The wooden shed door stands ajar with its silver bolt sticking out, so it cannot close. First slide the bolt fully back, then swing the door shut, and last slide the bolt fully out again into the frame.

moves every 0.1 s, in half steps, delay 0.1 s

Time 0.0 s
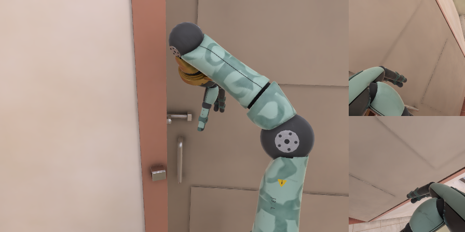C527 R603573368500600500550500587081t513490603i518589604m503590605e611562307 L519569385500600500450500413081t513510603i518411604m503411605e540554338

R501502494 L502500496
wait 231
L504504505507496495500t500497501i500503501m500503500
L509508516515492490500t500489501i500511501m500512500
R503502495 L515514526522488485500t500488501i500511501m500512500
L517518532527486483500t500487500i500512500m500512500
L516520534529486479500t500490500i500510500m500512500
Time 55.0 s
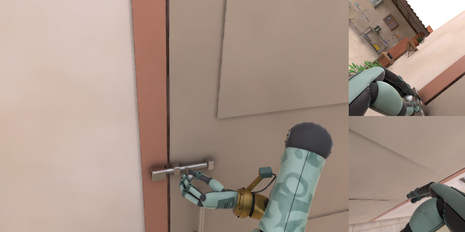C527 R603573368500600500549500587081t513490603i518589604m503590605e611561306 L508607381434482573574497567011t513473605i518450605m504449605e555565351

Lt499505500i500496500m500496500
R505502498 Lt499513499i500487500m500489500
L503500499t499510499i500489500m500491500
Lt499507499i500492500m499493500
Lt500502500
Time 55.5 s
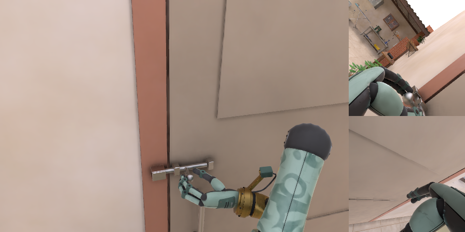C527 R603573368500600499550501587081t513490603i518589604m503590605e611561306 L509607382434482573574497567032t513484605i518440605m504439605e556566352

R501502494
L498500495t500499500i500499500
R502502496 L498500495t500499500
hold
hold
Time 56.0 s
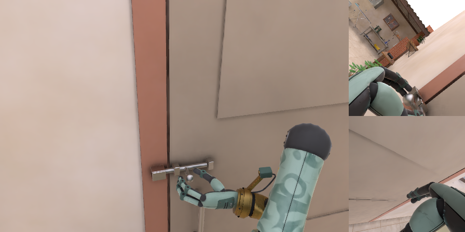C527 R603573368500600500550500587081t513490603i518589604m503590605e611561306 L508607382434482573574497567036t513485604i518437605m503437605e556566352

hold
hold
hold
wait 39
L507502490
L514504483
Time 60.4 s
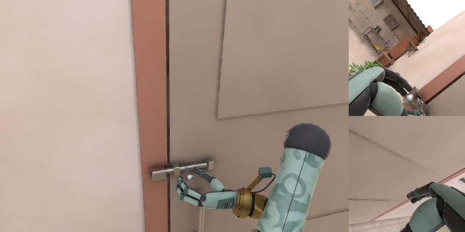C527 R603573368500600500550500587081t513490603i518589604m503590605e611561306 L508607382434482573574497567036t513485604i518436605m503437605e556566352

L527506471
L538506464
L550506461
L558508463
L563508468
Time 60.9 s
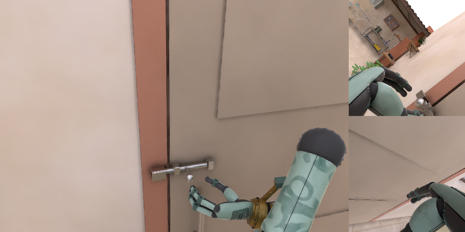C527 R603573368500600499550500587081t513490603i518589604m503590605e611561306 L517609375434482573575497567036t513485604i518436605m503437605e561567348

R500500496 L563506475
L550502484
L531500489
R500502496 L514500494
L505500496
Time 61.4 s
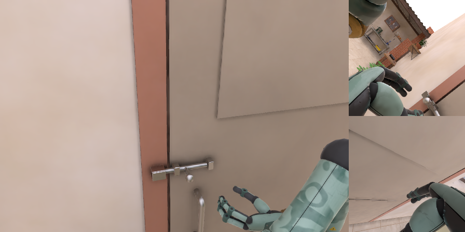C527 R603573368500600500549500587081t513490603i518589604m503590605e610562307 L531610369434482573574497567036t513485604i518436605m503437605e568569343

hold
hold
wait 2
L503500499
hold
L501500498
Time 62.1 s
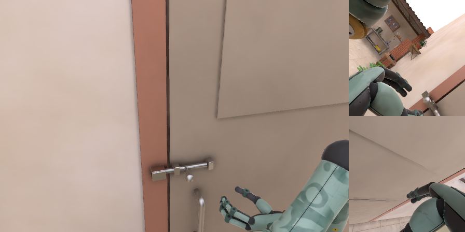C527 R603573368500600500549500587081t513490603i518589604m503590605e611562307 L531610369434482573574497567036t513485604i518436605m503437605e569569343

hold
hold
hold
hold
hold
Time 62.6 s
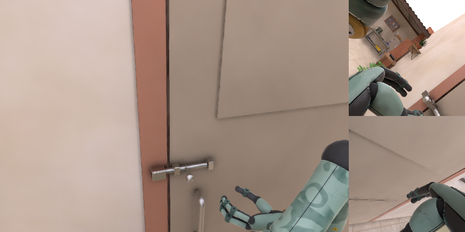C527 R603573368500600500550500587081t513490603i518589604m503590605e611562307 L531610369434482573574497567036t513485604i518436605m503437605e569569343

hold
hold
hold
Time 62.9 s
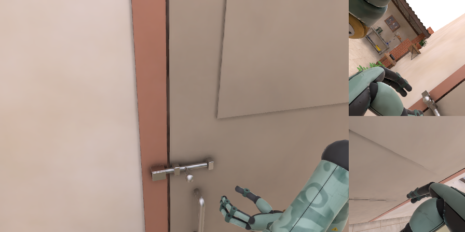C527 R603573368500600500550500587081t513490603i518589604m503590605e611562307 L531610369434482573574497567036t513485604i518436605m503437605e569569343

hold
hold
hold
hold
hold
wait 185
done
